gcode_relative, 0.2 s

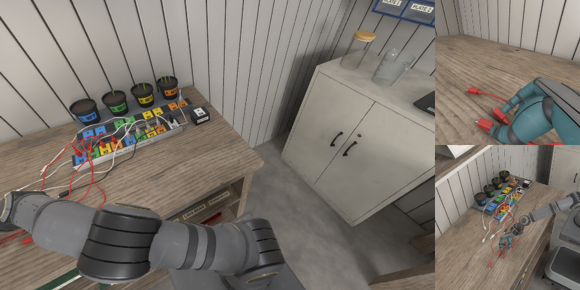R 417 547 46, -23 63 -74, 94 33 0, 14, tips 13 21 104, 12 58 105, 5 37 62. Base. Head -30 49. Camera 7 120 570, 57 -34 -75, -51 -86 0

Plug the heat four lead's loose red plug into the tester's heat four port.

G91 G1 X-9.3 Y11.9 Z-6.0 A7.7 B2.7 C-0.1 S13.9
